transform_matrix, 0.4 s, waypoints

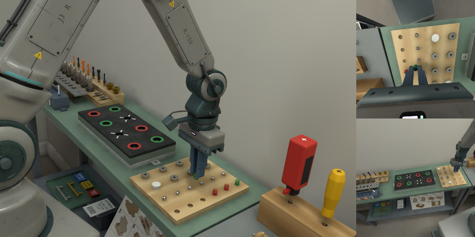R 477 -111 77, 0 0 -100, 24 97 0, 11. Base. Camera -146 -526 552, 72 56 -42, 64 -77 6
matrix: -0.971 0.238 0.001 0.477 0.238 0.971 0.000 -0.111 -0.001 0.000 -1.000 0.077; gripper: 0.011
base: 0.000 0.000 0.000

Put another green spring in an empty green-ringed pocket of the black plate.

matrix: -0.971 0.237 0.000 0.535 0.237 0.971 0.001 0.022 0.000 0.001 -1.000 0.092; gripper: 0.007
